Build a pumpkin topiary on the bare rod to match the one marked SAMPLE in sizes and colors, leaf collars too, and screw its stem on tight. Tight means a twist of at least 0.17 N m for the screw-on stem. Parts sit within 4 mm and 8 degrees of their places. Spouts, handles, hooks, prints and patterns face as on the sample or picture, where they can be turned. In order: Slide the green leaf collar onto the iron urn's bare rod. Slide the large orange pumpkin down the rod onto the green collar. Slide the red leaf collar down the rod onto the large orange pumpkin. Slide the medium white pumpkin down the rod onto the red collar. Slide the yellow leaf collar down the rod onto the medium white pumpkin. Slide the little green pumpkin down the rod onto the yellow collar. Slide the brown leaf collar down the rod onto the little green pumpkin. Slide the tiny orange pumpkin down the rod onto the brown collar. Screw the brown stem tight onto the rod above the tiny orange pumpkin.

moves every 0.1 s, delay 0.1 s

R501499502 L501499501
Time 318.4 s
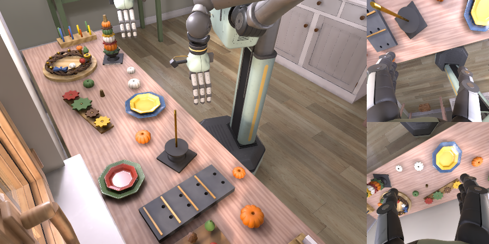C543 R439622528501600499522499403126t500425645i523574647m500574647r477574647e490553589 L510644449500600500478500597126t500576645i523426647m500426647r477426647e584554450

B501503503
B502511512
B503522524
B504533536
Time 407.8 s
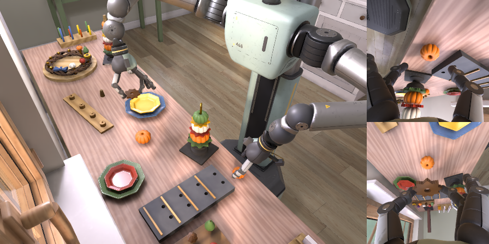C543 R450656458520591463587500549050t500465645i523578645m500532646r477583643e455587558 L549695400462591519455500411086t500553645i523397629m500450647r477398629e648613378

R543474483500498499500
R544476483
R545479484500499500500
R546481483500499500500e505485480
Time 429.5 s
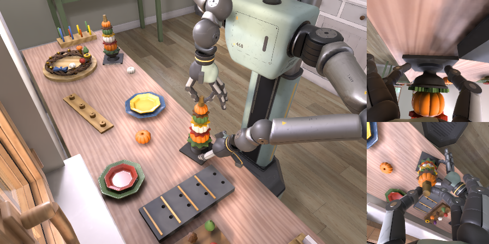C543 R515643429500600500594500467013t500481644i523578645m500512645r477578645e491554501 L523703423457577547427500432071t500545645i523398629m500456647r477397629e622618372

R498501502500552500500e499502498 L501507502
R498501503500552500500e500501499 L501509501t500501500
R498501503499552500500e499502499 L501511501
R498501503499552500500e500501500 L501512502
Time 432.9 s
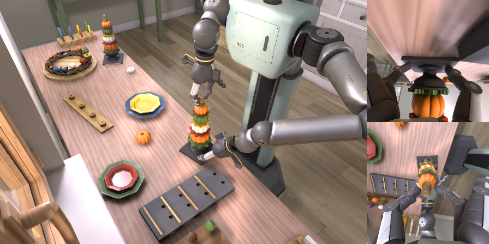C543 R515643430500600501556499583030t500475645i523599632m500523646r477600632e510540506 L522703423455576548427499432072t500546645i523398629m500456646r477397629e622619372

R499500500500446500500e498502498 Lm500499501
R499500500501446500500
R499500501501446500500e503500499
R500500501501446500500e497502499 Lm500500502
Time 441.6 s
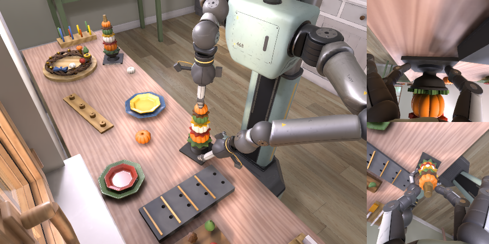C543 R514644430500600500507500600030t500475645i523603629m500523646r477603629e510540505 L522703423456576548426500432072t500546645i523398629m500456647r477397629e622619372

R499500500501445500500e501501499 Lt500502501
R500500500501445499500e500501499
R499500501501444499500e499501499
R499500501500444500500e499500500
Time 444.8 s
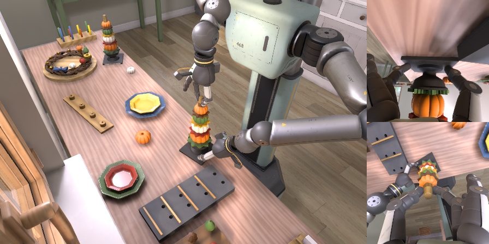C543 R514645430500600500470500595016t500483645i523583643m500516646r477582643e496549503 L522703423455576548426499432072t500545645i523398629m500456646r477397629e622619372

R500500501500554500500i500500499 Lt500503500
R500500500499554500500
R500500500499555500500i500497501 Lm500502501
R500500500499555500500i500495502e497506497
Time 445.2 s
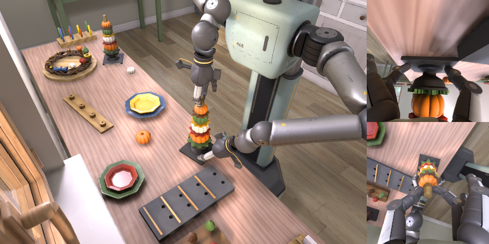C543 R514645430500600500549500587016t500483645i523583643m500516646r477579645e491554501 L522703423456576548426500432072t500545645i523398629m500456646r477397629e622619372

R500500500499555500500e501502498
R500500500499555501500e501500499
R499500499499555500500e500501498 Lt500502501m500501502
R499500499499555500500e501500499
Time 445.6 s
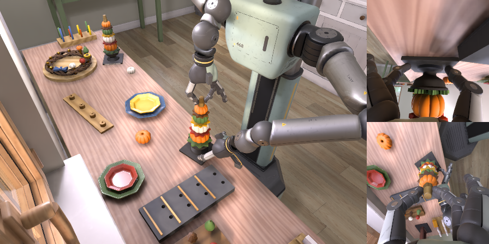C543 R514645430500600500597500523016t500483645i523579644m500516646r477579645e490556500 L522703423456576548426500432072t500546645i523398629m500456646r477397629e622619372

R499500499499555500500e500501499
R499500499499555500500e502499500
R498500499499555500500e500501499
R498500499499555500500e501500500
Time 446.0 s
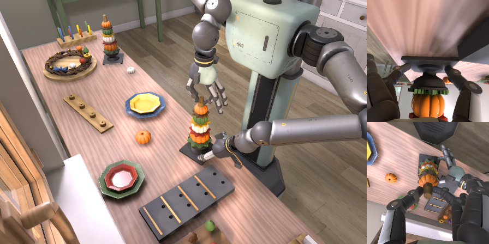C543 R514645430500600500583500444016t500483645i523578645m500516646r477579645e490556500 L522703423456576548426500432072t500546645i523398629m500456647r477397629e622619372

R498500499499555500500e499501499
R498500500499555501500e500499500
R498500500499555501500e499502499
R498500500499552501500
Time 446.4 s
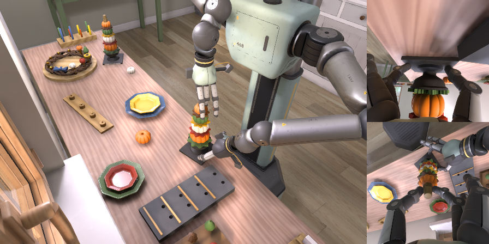C543 R514645430500600500516500401016t500483645i523578645m500516646r477579645e490556500 L522703423456576548426500432072t500546645i523398629m500456647r477397629e622619372

R497500500499533500500
R497500500499512500500
hold
hold
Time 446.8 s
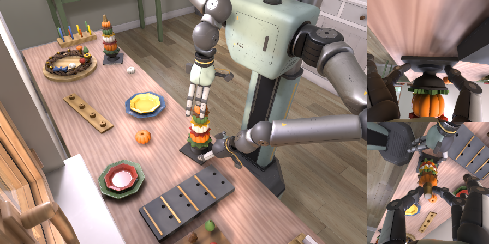C543 R514645430500600500467500406016t500483645i523578645m500516646r477579645e488558499 L522703423456576548426500432072t500546645i523398629m500456647r477397629e622619372

Rt500511495m500483493 Lm500501501
R497499500t500504499m500494498 Lt500502500
Rt500499500m500501500
R497498501500496500500
R498499501500477500500m500501500e506492502
R498500500500456500500t500500499m500501500
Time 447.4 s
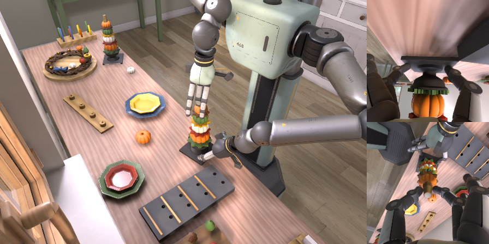C543 R514645430500600500472500404019t500481645i523578645m500518647r477579645e488558500 L522703423456576548426500432072t500545645i523398629m500456646r477397629e622619372

R500500501501446500500t500497500m500503500
R500500501501445500500t500494500i500508496m500505500r500508496e512488503
R499500500501446500500t500495500i500513493r500514492
R499499501501445499500i500514492r500514492
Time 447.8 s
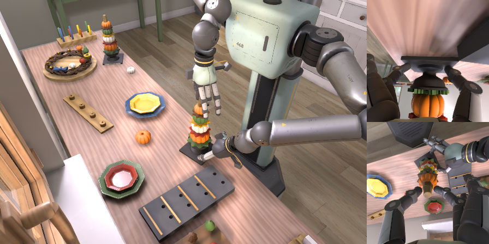C543 R514645430500600500548500412026t500477645i523582643m500521647r477583643e492553501 L522703423456576548426500432072t500545645i523398629m500456646r477397629e622619372

R499500501501445499500t500499500i500513492r500511492e512488504
R499500501500445500500i500511493r500508493 Lt500502501
R500500501500446500500i500509493r500508494
R500500501501446500500i500506495r500507494e515490502
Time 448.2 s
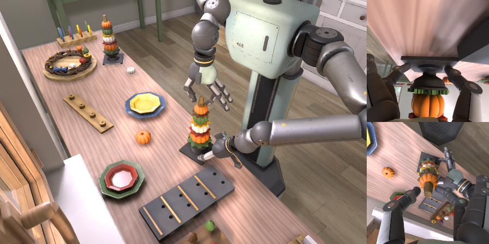C543 R514644430500600500597500476029t500475645i523598633m500523647r477596634e497548503 L522703423456576548426500432072t500545645i523398629m500456646r477397629e622619372

R499500500501445500500r500505496
R499500500501445499500i500504496e517490502
R499500501501446499500i500502498
R499500501500445500500
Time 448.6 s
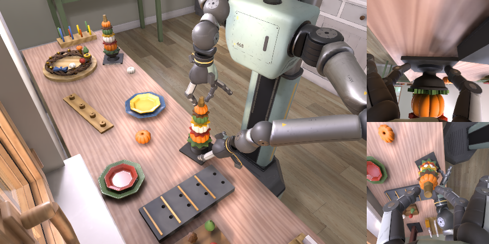C543 R514645430500600501584500555029t500475645i523601630m500523647r477602629e504544504 L522703423455576548427499432072t500545645i523398629m500456646r477397629e622619372

R499500501500445500500i500503497
R499500501501446500500e507498500
R499500500501445500500e501501499
R499500500501445499500e497501499
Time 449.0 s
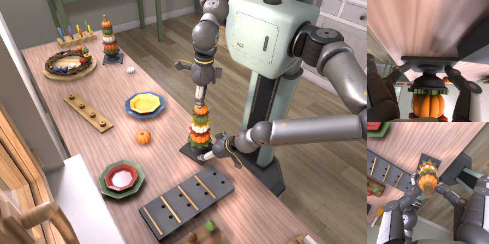C543 R514645430500600500517500599029t500475645i523600631m500523647r477603629e509541505 L522703423455576548427499432072t500545645i523398629m500456646r477397629e622619372

R499500501501446499500
R499500501500445500500e502499500
R500500501500445500500e498502500
R499500501501446500500e497502499 Lm500502502
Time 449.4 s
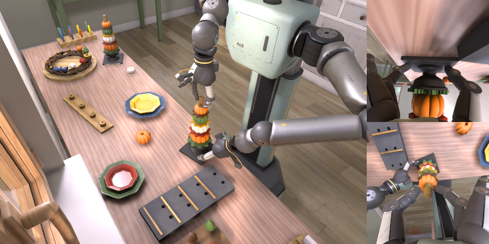C543 R514645430500600500439500580029t500475645i523601631m500523647r477603629e510540505 L522703423455576548427499432072t500545645i523398629m500456646r477397629e622619372

R499500501501445500500e500500499
R499500501501445499500e501500500
R499500501501445499500e499501500 Lt500503500
R499500500500445500500
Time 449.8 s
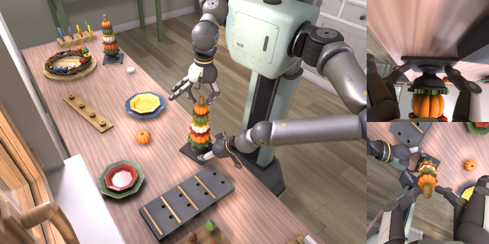C543 R514645430500600500400500510029t500475645i523601631m500523647r477603629e509541505 L522703423456576548426500432072t500545645i523398629m500456647r477397629e622619372

R499500500500446500500
R500500501501450500500 Lm500502501
R500499501500468500500
hold
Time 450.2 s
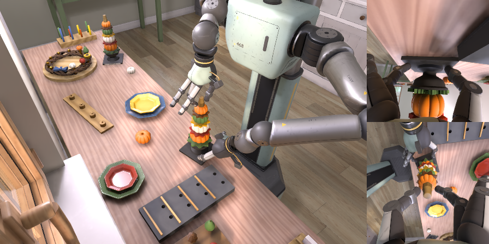C543 R514645430500600500421500439029t500475645i523600631m500523647r477603629e514539505 L522703423456576548426500432072t500546645i523398629m500456647r477397629e622619372

R499500501500498499500
hold
hold
R499501501t500502500i500502498m500498500
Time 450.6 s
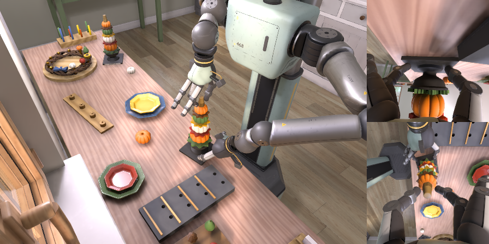C543 R514645430500600500424500435029t500475645i523601631m500523647r477603629e514539505 L522703423456576548426500432072t500546645i523398629m500456647r477397629e622619372

R499502501t500505500m500495500
R499502501t500505500m500495500
R499502501t500505500m500495500 Lt500502500
R500501502t500505500m500495500
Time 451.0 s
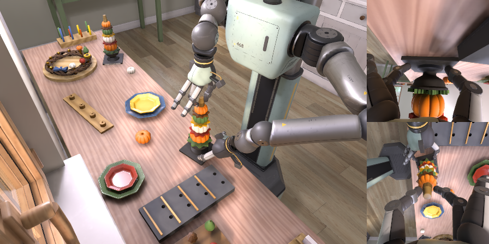C543 R514645430500600500424500435021t500479645i523600632m500518647r477603629e514539505 L522703423456576548426500432072t500546645i523398629m500456646r477397629e622619372

R500499502500504500500t500502499m500497499
R499499501500523501500t500506497i500501499m500489495r500496503
R499499501499543500500t500511495i500497502m500480491r500494505 Lt500501501
R499499501499553500500t500513495i500494504m500478490r500494505
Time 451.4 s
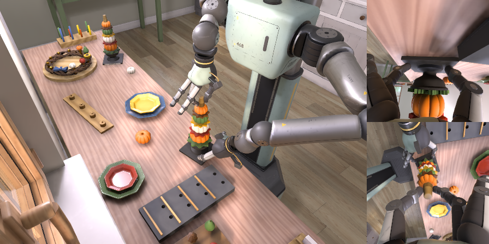C543 R514645430500600500411500455017t500482644i523599632m500516646r477601631e513539505 L522703423456576548426500432072t500546644i523398629m500456646r477397629e622619372

R499499501499554500500t500514495i500494505r500494505
R500499501499555500500i500496503r500494505
R500499501499555500500i500498501r500493505
R499499501500555500500r500493504
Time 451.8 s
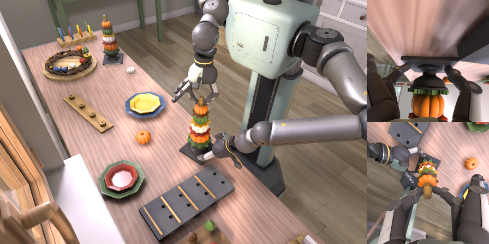C543 R514646430500600500406500534015t500482644i523591639m500515646r477594636e505543505 L522703423456576548426500432072t500545645i523398629m500456646r477397629e622619372

R499499501500555500500i500498501r500493504
R499499501499554500500i500496502r500493504 Lt500502501
R499499501499554500500i500495503r500493504
R499499501500555500500i500495503r500493504
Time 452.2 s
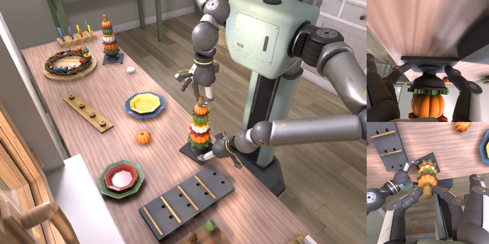C543 R514646430500600500461500592015t500482644i523587641m500515646r477585641e498548503 L522703423455576548426499432072t500545645i523398629m500456646r477397629e622619372

R499499500500555500500i500495503
R499499500499554501500e493509495
R499499501499555501500
R499499501499555500500
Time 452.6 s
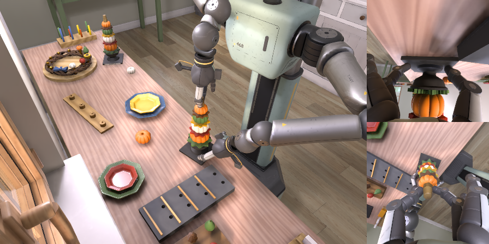C543 R514646430500600500541500591015t500482644i523582644m500515646r477580645e493553501 L522703423455576548427499432072t500545645i523398629m500456646r477397629e622619372

R499499501499555500500e493509496
R499499501499555500500e499502498 Lt500502500
R499499501499555500500e500501499
R499498501499555500500e501500499
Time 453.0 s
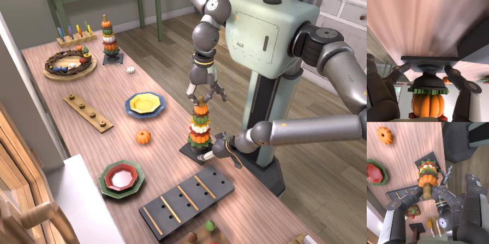C543 R514646430500600500595500532015t500482644i523582644m500515646r477580645e490556500 L522703423455576548427499432072t500545645i523398629m500456646r477397629e622619372

R499499501499555500500e503498500
R499499501499555500500e502499499
R499499501499555500500e501500499
R499499501499554500500e500501499
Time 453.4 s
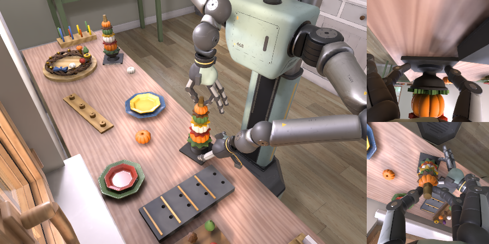C543 R514646430500600500588500452015t500482644i523582644m500515646r477580645e490556500 L522703423456576548426500432072t500545645i523398629m500456646r477397629e622619372

R499499501499555500500e501500500
R499499501499555500500e500501499
R499499501499555500500e502498500 Lm500503502
R499499501499555500500e500501499
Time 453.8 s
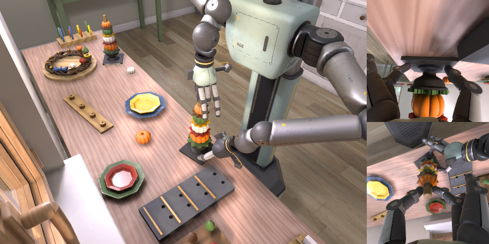C543 R514646430500600500525500403015t500482644i523582644m500515646r477580645e490556500 L522703423456576548426500432072t500545645i523398629m500456646r477397629e622619372

R499499501499551500500
R499499501499532500500
R499499501500512500500
hold
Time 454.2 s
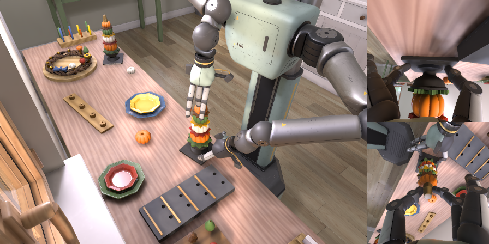C543 R514646430500600500467500406015t500482644i523582644m500515646r477580645e488558500 L522703423456576548426500432072t500545645i523398629m500456647r477397629e622619372

hold
hold
Lm500502501
R499498502
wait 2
R499497501t500510496m500483493r500499500
Rt500503499m500494498
R499496501t500499500m500501500r500501500
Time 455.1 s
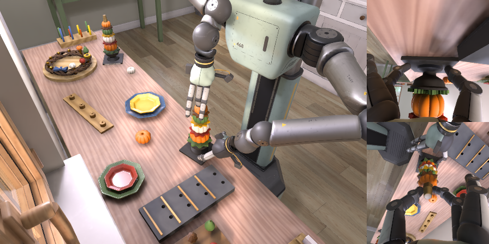C543 R514646430500600500467500406015t500482644i523582644m500516646r477579645e488558500 L522703423456576548426500432072t500545645i523398629m500456647r477397629e622619372

R500496501500496500500r500501500 Lt500502501
R500498501500477500500t500499500e505492503
R500500501500457499500m500500499
R499500501501448499500t500497500m500503500
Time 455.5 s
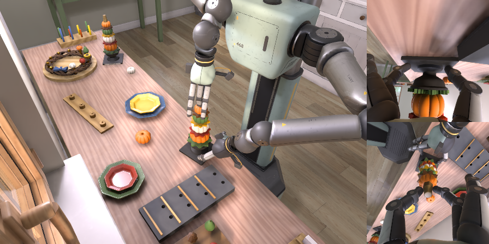C543 R514645430499600500481500402019t500481645i523582644m500518647r477580645e490556500 L522703423456576548426500432072t500545645i523398629m500456647r477397629e622619372

R499500501501446500500t500495500i500507496m500506500r500507496e512488503
R499501501501445500500i500512493r500513493
R500500501501445500500i500515490m500503500r500517489
R499500501501445499500i500513490r500515489e513489504
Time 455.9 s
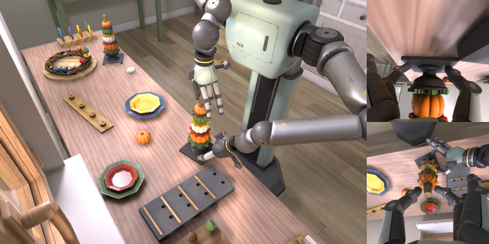C543 R514645430500600500557500418027t500477645i523587641m500522647r477585642e494551502 L522703423455576548427499432072t500545645i523398629m500456647r477397629e622619372

R499500501501445499500t500499500i500510492r500509493
R499500501500445500500r500507494 Lt500502500
R499500500500445500500i500504497e515489503
R499500500501445500500
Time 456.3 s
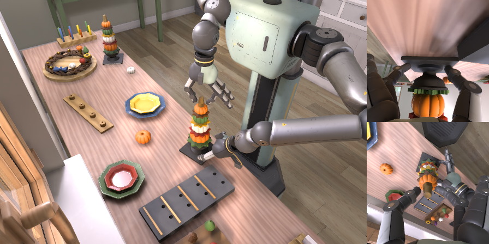C543 R514645430500600500599500486029t500476645i523601631m500523647r477600632e499547504 L522703423455576548427499432072t500545645i523398629m500456647r477397629e622619372

R500500501501446500500
R500500501501446499500i500501499e516490502
R499500501501445499500
R499500501500445500500
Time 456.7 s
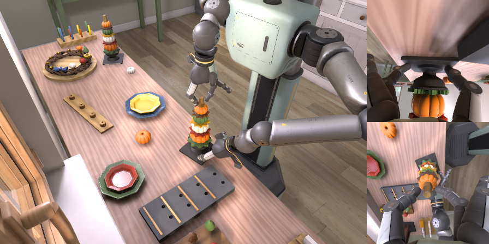C543 R514645430500600501578500563029t500476645i523601630m500523647r477602629e506542505 L522703423456576548426500432072t500546645i523398629m500456647r477397629e622619372

R499500501500445500500i500502498e505498500
R499500500500445500500e499501499
R499500500501445499500e498502499
R499500501501446500500e499502499
